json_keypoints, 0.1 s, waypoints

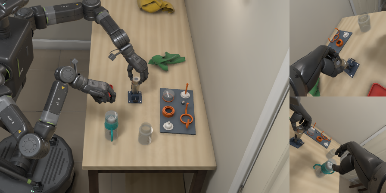R 494 -159 1067, 30 4 -95, 95 12 30, 35, tips 15 22 124, 24 72 126, 6 72 125, -10 40 66, -22 39 60. L 599 82 976, 0 0 -100, -93 36 0, 27, tips 18 -25 124, 20 -69 126, 4 -66 125, -12 -62 121, -27 -64 110. Base. Camera 719 -1328 2356, -3 69 -73, 99 12 7
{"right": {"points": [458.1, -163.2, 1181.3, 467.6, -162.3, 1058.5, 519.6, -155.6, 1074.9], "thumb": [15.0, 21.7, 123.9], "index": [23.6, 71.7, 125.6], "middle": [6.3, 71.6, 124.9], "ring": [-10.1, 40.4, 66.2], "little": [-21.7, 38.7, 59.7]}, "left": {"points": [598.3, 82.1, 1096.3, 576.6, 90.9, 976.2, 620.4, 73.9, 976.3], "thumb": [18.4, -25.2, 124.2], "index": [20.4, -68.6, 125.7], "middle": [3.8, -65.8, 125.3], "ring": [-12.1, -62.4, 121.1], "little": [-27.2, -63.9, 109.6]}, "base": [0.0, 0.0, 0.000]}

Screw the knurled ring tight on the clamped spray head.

{"right": {"points": [459.2, -163.5, 1181.6, 467.6, -162.4, 1058.8, 519.7, -155.4, 1074.7], "thumb": [15.0, 21.8, 123.9], "index": [23.5, 71.9, 125.8], "middle": [6.8, 72.2, 125.1], "ring": [-10.1, 40.6, 65.6], "little": [-21.5, 39.6, 59.4]}, "left": {"points": [600.2, 82.4, 1096.3, 586.0, 89.5, 976.3, 614.8, 75.7, 976.3], "thumb": [10.3, -57.3, 111.2], "index": [20.1, -48.4, 119.4], "middle": [4.8, -57.3, 122.2], "ring": [-12.2, -62.4, 121.1], "little": [-27.1, -64.8, 109.7]}, "base": [0.0, -0.1, 0.000]}
